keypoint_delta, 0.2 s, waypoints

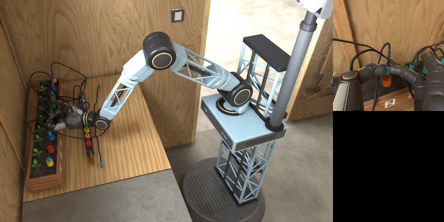R -556 1032 1110, -99 11 11, 11 0 99, 5, tips 0 -16 158, 30 94 176, 0 12 160, -30 94 176. Base. Camera 2073, 1 66 75, 100 -2 0

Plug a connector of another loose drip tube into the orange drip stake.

R500507500501500505500500495t500520487i500500500m500468476r500500500 B500500500
